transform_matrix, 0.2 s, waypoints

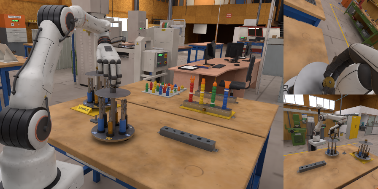R 582 -30 279, 0 -1 -100, -77 -64 1, 23, tips 20 42 176, 34 85 178, 8 88 178, -14 61 79, -31 59 72. Base. Camera -402 -498 539, 91 30 -28, 32 -95 3
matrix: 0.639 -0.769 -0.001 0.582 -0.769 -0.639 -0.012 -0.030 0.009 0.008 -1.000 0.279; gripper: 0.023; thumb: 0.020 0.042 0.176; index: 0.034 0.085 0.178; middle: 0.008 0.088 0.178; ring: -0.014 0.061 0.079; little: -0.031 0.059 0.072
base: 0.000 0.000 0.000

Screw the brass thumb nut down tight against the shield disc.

matrix: 0.641 -0.767 0.000 0.582 -0.767 -0.641 -0.012 -0.030 0.009 0.008 -1.000 0.280; gripper: 0.008; thumb: 0.023 0.050 0.174; index: 0.033 0.081 0.177; middle: 0.008 0.083 0.176; ring: -0.015 0.061 0.079
